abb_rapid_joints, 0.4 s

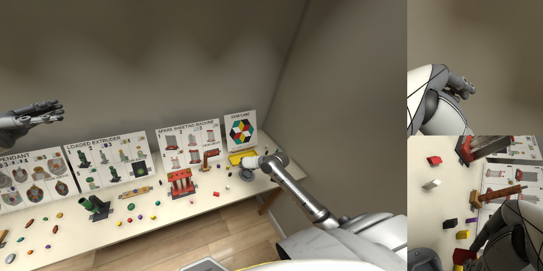R joints -8 38 -3 114 52 -56 -66, 520 -410 105, 46 -22 -86, 40 91 -2, 2, tips 17 38 134, 17 65 135, 7 47 72, -11 45 65. L joints 10 66 -3 134 37 -32 133, 598 288 587, 44 -90 -1, -89 -44 12, 104, tips 9 10 133, 25 -112 135, 7 -113 135, -11 -113 131. Torso joints 914. Base. Camera 133 -25 800, 71 -23 -67, -30 -95 0
T_ROB_R: MoveAbsJ [-7.6,37.7,-3.0,113.6,52.1,-56.3,-65.7], vmax, fine, tool0;
T_ROB_R: g_MoveTo 1.7;
T_ROB_R: Set_thumb [16.6,38.2,133.6];
T_ROB_R: Set_index [17.1,65.0,134.8];
T_ROB_R: Set_middle [7.3,47.1,72.4];
T_ROB_R: Set_ring [-11.0,44.6,64.7];
T_ROB_L: MoveAbsJ [9.7,66.4,-3.0,134.2,37.2,-32.0,132.6], vmax, fine, tool0;
T_ROB_L: g_MoveTo 103.7;
T_ROB_L: Set_thumb [8.8,9.9,133.1];
T_ROB_L: Set_index [24.9,-112.5,134.8];
T_ROB_L: Set_middle [6.5,-112.5,135.3];
T_ROB_L: Set_ring [-11.4,-113.2,131.3];
Set_torso [914.3];
Set_base [0.0,0.0,0.0];

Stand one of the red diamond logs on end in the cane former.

T_ROB_R: MoveAbsJ [-13.1,41.0,-1.4,109.6,63.8,-39.7,-89.4], vmax, fine, tool0;
T_ROB_R: g_MoveTo 0.0;
T_ROB_R: Set_thumb [16.5,41.0,133.7];
T_ROB_R: Set_index [17.4,62.2,134.0];
T_ROB_R: Set_middle [7.2,47.2,72.6];
T_ROB_R: Set_ring [-11.0,44.4,64.9];
T_ROB_L: MoveAbsJ [9.7,66.3,-3.0,134.2,37.2,-32.1,132.6], vmax, fine, tool0;
